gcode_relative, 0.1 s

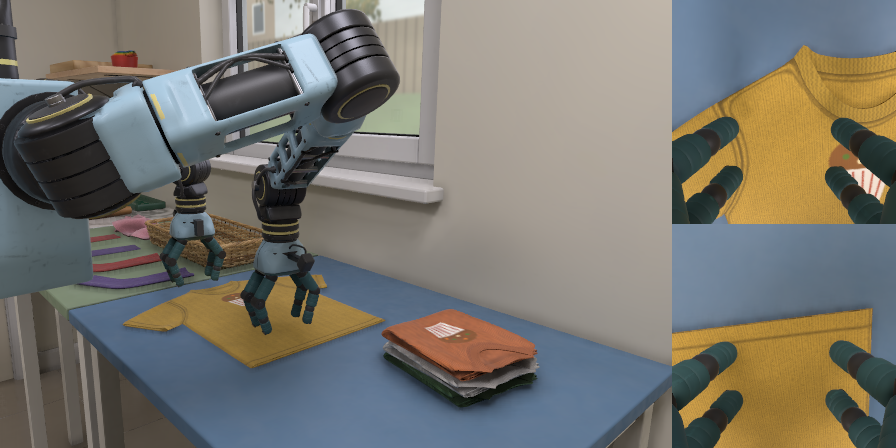R 410 -99 57, 0 0 -100, -99 17 0, 58, tips 19 -37 131, 19 37 131, -19 37 131, -19 -37 131. L 424 207 57, 0 0 -100, 99 -17 0, 58, tips 19 37 131, 19 -36 131, -19 -36 131, -19 37 131. Base. Camera -115 -761 392, 69 70 -21, 72 -70 1

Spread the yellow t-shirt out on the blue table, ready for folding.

T1 G91 G1 X-1.0 Y0.4 Z-4.4 A0.0 B0.1 C1.4 S46.2
T1 M100 (index) 0.0 -0.9 -0.1
T2 G91 G1 X-0.7 Y0.4 Z-4.3 A0.0 B0.1 C1.2 S47.2
